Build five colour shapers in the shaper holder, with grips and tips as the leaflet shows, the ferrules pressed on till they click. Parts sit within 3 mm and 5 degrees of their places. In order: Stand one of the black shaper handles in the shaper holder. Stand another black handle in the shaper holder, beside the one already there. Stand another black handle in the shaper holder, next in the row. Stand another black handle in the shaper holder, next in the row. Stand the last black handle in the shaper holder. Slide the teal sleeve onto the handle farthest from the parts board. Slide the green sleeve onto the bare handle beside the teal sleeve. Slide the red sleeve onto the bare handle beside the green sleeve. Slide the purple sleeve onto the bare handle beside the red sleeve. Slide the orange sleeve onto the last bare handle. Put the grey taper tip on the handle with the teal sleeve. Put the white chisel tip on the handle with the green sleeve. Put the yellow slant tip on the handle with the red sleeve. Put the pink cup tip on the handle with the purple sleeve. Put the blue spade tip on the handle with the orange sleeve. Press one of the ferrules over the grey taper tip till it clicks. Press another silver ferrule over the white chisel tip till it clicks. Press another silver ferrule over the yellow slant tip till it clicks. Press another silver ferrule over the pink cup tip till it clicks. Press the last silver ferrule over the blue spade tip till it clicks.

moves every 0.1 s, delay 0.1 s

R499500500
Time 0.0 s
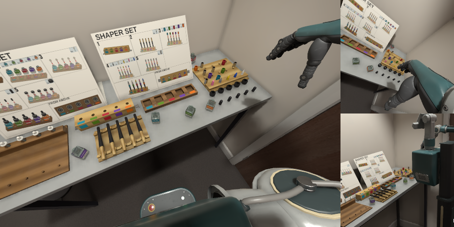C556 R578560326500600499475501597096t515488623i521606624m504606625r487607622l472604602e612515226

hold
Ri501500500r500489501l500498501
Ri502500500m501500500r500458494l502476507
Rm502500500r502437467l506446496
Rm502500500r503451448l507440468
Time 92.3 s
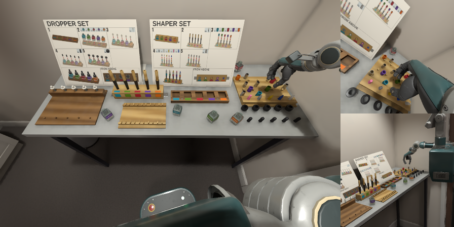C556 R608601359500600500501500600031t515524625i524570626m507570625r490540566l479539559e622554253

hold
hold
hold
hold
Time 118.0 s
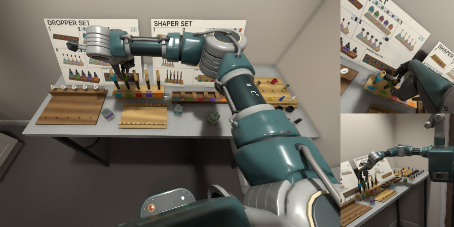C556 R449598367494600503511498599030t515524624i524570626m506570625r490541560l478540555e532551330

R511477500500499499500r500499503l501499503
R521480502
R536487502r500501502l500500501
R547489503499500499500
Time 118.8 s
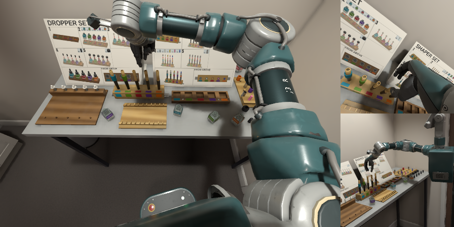C556 R474584370496600502510498599031t515524624i524570626m506570625r490540565l478539560e555544328

R556500505
R556501505e548502480
R556502504
R556502504499500499500
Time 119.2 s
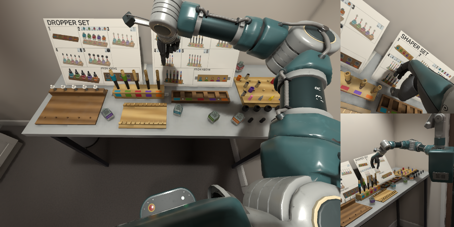C556 R497584372496600502510498599031t515524624i524570626m506570625r490540566l478539560e575545321

R557504504
R556504505500500499500
R556505505
R556505505500500499500e533504469
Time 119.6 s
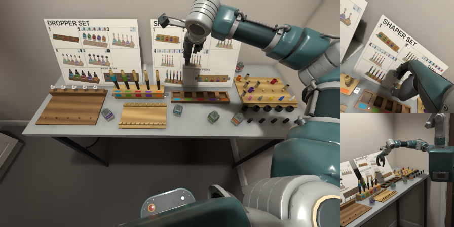C556 R520586375497600501510499599031t515524624i524570626m506570625r490540566l478539560e592548310

R557506504e531504468
R556506504e527502468
R556507504
R556508505500500499500
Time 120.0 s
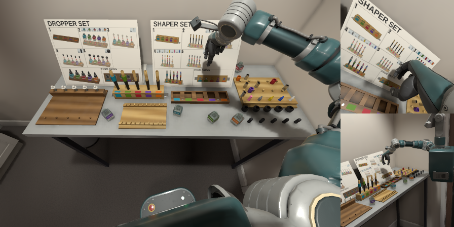C556 R542589377497600501510499600031t515524624i524570626m506570625r490540566l478539560e605550298

R556509505
R556510505
R555510504
R555510504500501499500
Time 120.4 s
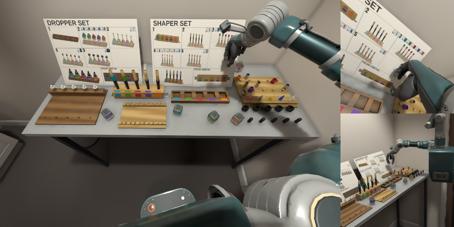C556 R565592380498600501510500600031t515524624i524570626m506570625r490540566l478539560e612551287

R555512504
R555513504
R554514504
R554515504
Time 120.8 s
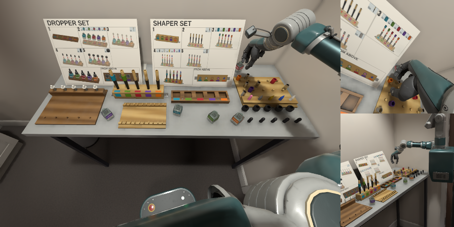C556 R588597382498600500510500599031t515524624i524570626m506570625r490540566l478539560e616552279

R553517504500500499500
R554518504
R553519504
R552520503
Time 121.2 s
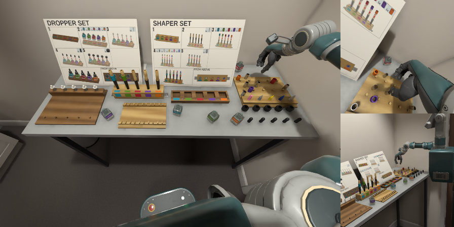C556 R610604384499600500510500599031t515524624i524570626m506570625r490540566l478539560e617553277

R549521503500500499500e495502512
R545521503e493501517
R536517503e491503517
R525512501
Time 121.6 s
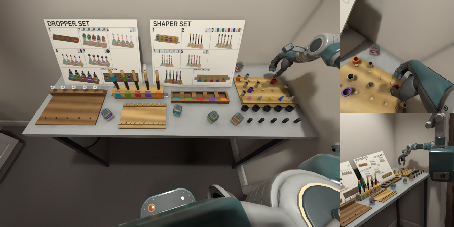C556 R630614386499600499510501599031t515524624i524570626m506570625r490540566l478539560e615555281

R513507499
hold
hold
hold
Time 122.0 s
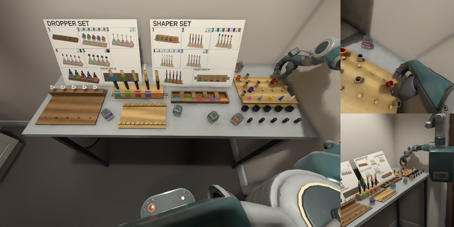C556 R637617387499600500510500599031t515524624i524570626m506570625r490540566l478539560e613556285

hold
hold
R497498498
hold
hold
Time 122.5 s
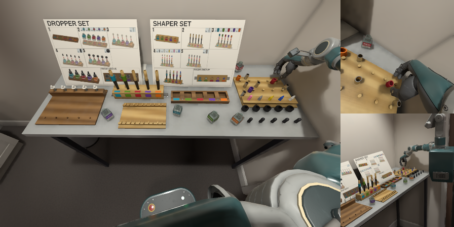C556 R637617387499600500510500599031t515524624i524570626m506570625r490540566l478539560e613556284

hold
R499506498t500502500i500497500m500497500
R499513498t500504500i500495500m500495500
R499517498
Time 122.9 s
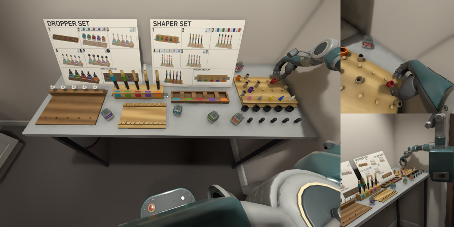C556 R637619387499600500510500599028t515525624i524568626m506568625r490540566l478539560e613556284

R499514499501500499500t500502500m500499500
R499511499t500506499i500496499m500497499r500501499l501500499
R499508499t500499500i500499500m500499500r500501500l501500500
R498504498t500504499i500497499m500497499l500500499
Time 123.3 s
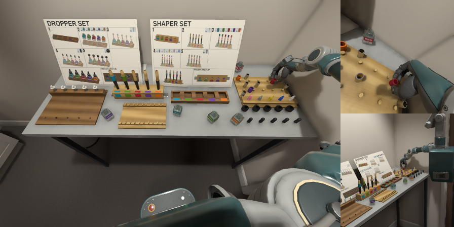C556 R637625387500600500510500599019t515530624i524563625m506564625r490540565l479539559e612557285

Rt500499500i500501500m500501500r500500501l500500501
hold
Rt500500501i500499501m500499501
Rt500502501i500496501m500496501
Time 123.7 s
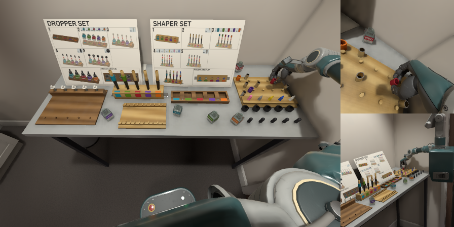C556 R637625387500600500510500599019t515530624i524564625m506564625r490540566l479539560e612558286

Rt500503500i500495500
Rt500505500i500493500m500495500
Rt499500500i500498500m500494500
Rt500502499i499497499m500498499l500500499
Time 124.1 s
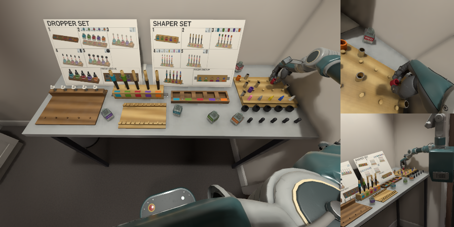C556 R637625387500600500510500599014t515531625i524559626m506560626r490540566l479539560e612558285

Rt501509498i499496498m500497498r500500498l500500498
Rt501513496i499495498m500497497r500500497l501500497
R499497499r500500497
R498490499t501511497i499494498m500495498r500500497l501501497
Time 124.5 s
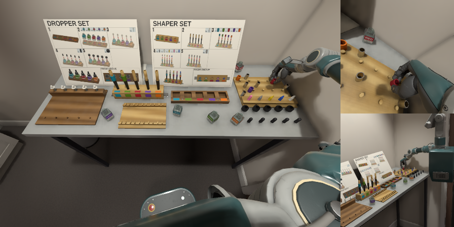C556 R637625387500600500510500599012t515532624i524559626m506560625r490540564l479539558e612558286

R496481498i499493498m500494498r500500497
R489475497r500500497l500500498
R480473496t502511497r500500497l500500498
R467472495
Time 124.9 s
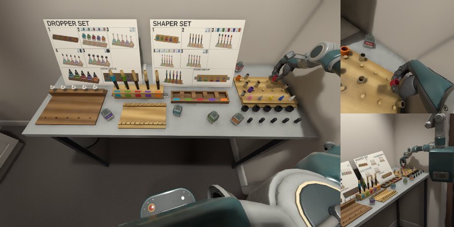C556 R635618387500600500510500599012t515532624i524558626m506559625r490540560l479540555e613556284

R457472494t502512497r500501497l500501498
R449473494t502514496m499494497l500501498
R447475494t502515495i498492497m499493497
R445478494r500501499l500501499
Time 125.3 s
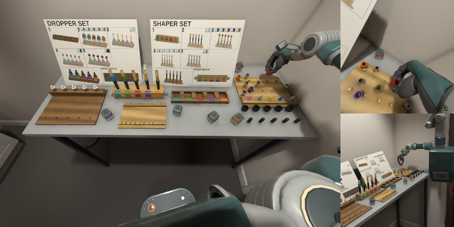C556 R617608385500600501510499599011t515532624i524558626m506559625r490541557l478541552e616554278

R446480493l500501499
R444481493r499501499
R444482493
R443484493
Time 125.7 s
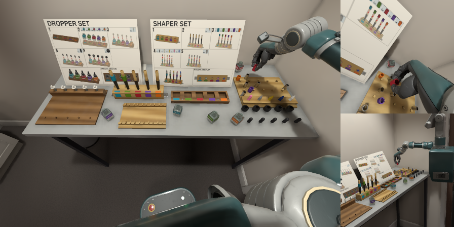C556 R596600383501600501510499599011t515532624i524558626m506559625r490542556l478542551e617553277

R444485493
R443485494
R443486494
R443486493
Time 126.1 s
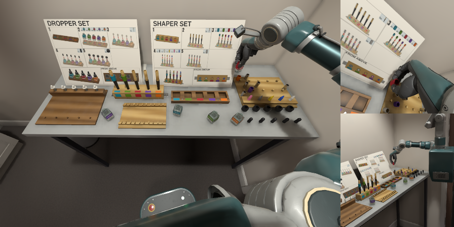C556 R573594380501600501510499599011t515532624i524558626m506559625r490542556l478542551e614553283

R443487493
R443488493
R443489493
R442490493499500501500
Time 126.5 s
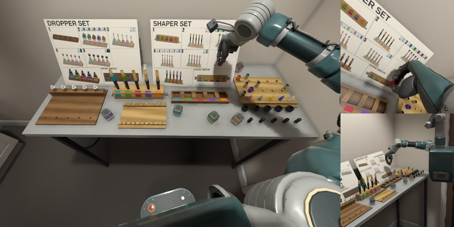C556 R551589378501600501510499599011t515532624i524558626m506559625r490542556l478542551e608553293

R442490493
R442491493
R443491492
R442492492
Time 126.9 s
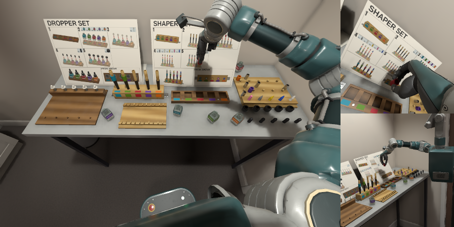C556 R528585375500600500511500599011t515532624i524558626m506559625r490542556l478542551e598552306

R442492493
R442493493
R442493493e460469521
R442494492e458468519
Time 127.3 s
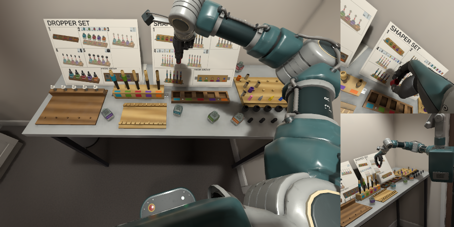C556 R505583373500600500510500599011t515532624i524558626m506559625r490542556l478542551e582551318

R444493493e454480518
R442497492e452495517
R443497493e449495514
R444496493e450494510
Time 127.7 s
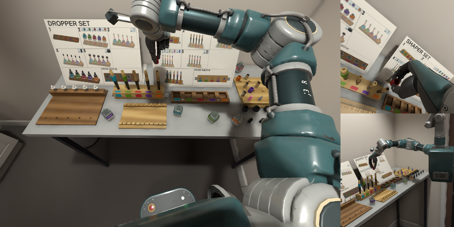C556 R482581370500600500511500599011t516532624i524558626m506559625r490542556l478542551e563542326

R447496493e452496507
R458497494
R470498495
R485499497t500514496r500501499
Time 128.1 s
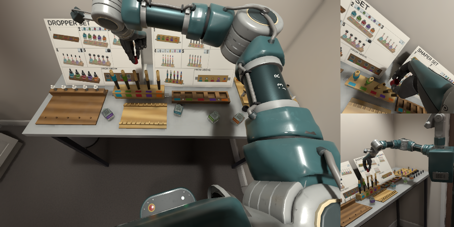C556 R463580368500600500511500599011t516532624i524558626m506559625r490542556l478542551e544540329

R494499498
hold
hold
hold
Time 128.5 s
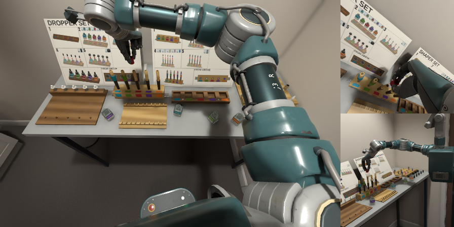C556 R461580368500600500511500599011t514532624i524558625m506559625r490543556l478542551e540540329

hold
R500500499
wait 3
R499508499501500501500t502515495i498492497
R499516499
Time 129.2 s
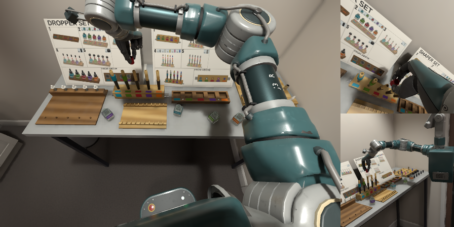C556 R461580368500600500510500599011t514532624i524558625m506559625r490543556l478542551e541540329

R499519498501500501500
R499516498
R499513498501500501500
R499511498
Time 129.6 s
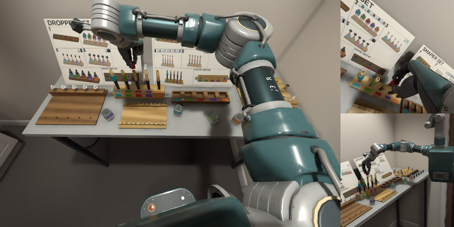C556 R461586368499600501510499599011t515532624i524558625m506559625r490543556l478542551e542544329

R499508499
R499506499
R499504499
hold
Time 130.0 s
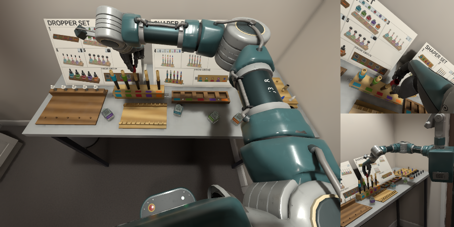C556 R461590368498600502511499599011t515532624i524558625m506559625r490543556l478542551e542546330

hold
hold
R500508498
R500516499
R500523499e501508500
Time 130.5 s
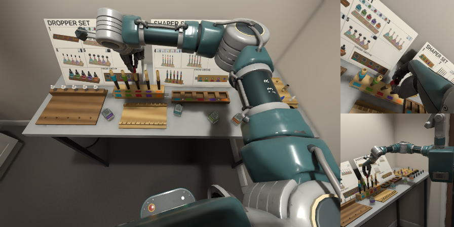C556 R461591368498600502510499599011t515532624i524558625m506559625r490543556l478542551e542547330

R499523499
R499519498
R499513498
R499507499
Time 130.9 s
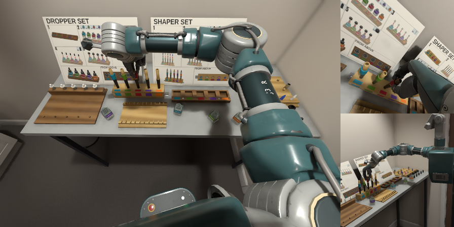C556 R461599368498600501511499599011t515532624i524558625m506559625r490543556l478542551e542549330

hold
hold
Rt502511497i498493498m500495498
Rt501504499i499498499m500498499
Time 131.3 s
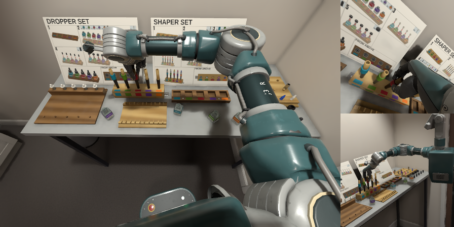C556 R460600368498600502511498599011t515532624i524558625m506559625r490543556l478542551e542550330

Rt500499500i500501500m500501500
Rt500499500
Rt500499500i500502500m500502500
Rt500498500i500502500m500503500
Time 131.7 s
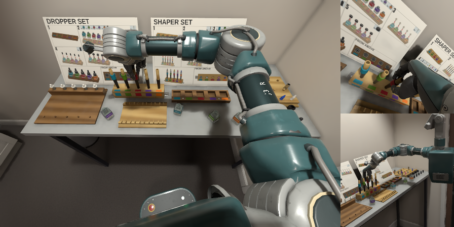C556 R460600368498600502511499599015t515530624i524560626m506560625r490543556l478542551e542550330

Rt500495500i500507500m500507500r500499501l500499501
R500497498t500493500i500509500m500508500r500499502
R500486498t500496500r500500505l501498505
R500473499m501503500r500499504l501499503
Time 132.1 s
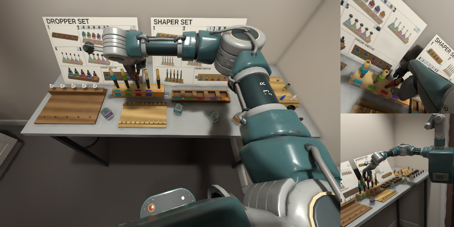C556 R461600368498600502510499599028t515525624i524568626m506568625r490542557l478541552e542550330

R500467499r500499507l501499505
R502468499500501500500l500499504
R510475499499503500500r500499504l500500504
R520481500500504500500e515489498
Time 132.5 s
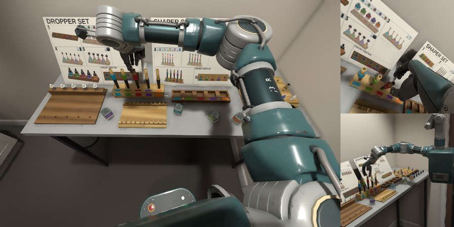C556 R461588368498600501511499599031t515524624i524570626m507570625r490541565l478539558e542545330

R535487500500504499500r500500501e530491496
R546490500500504499500l501500500
R554494499499505500500
R556497500500505500500
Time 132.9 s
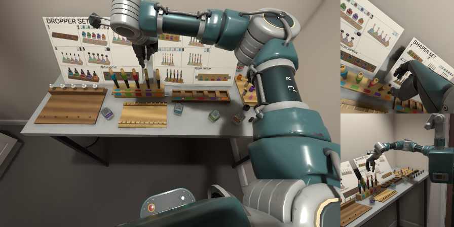C556 R477583368498600501517499598031t515524624i524570626m507570625r490540566l479539559e553542328

R556500500500504499500e549501485
R556502500500504499500
R556503500499504499500
R556504500500504499500
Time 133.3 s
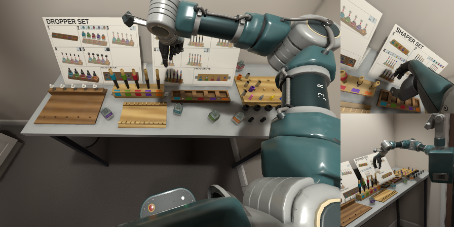C556 R500583369498600501523499597031t515524624i524570626m507570625r490540566l479539559e573543322

R556505500500503500500
R556507500500503500500
R556508500499503499500e540505469
R556509500500504499500
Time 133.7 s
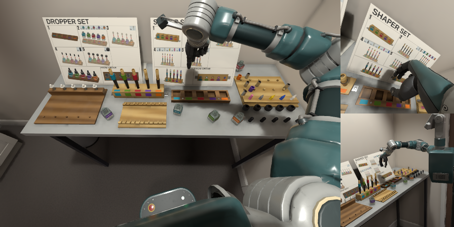C556 R522586369498600501528499596031t515524624i524570626m507570625r490540566l479539559e590546312

R555509500500504499500
R556512500500504500500
R555513500500503500500
R555514500500503499500
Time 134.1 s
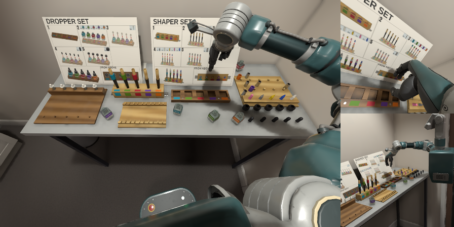C556 R545590370499600501533500594031t515524624i524570626m507570625r490540566l479539559e604549299

R554514500500504499500
R554516500500504499500
R554518500500503500500
R553520500500503500500
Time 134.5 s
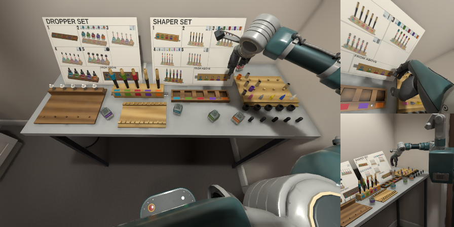C556 R567597371500600500537500593031t515524624i524570626m507570625r490540566l479539559e613552286

R552522500500503500500
R551524500500503499500
R549525500501503499500
R544525499501503499500
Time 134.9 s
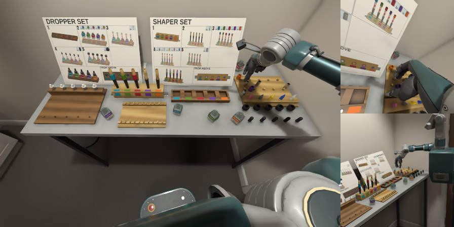C556 R588606371499600500541500591031t515524624i524570626m507570625r490540566l479539559e617553275

R535521499
R524515499500502500500
R512508499
hold
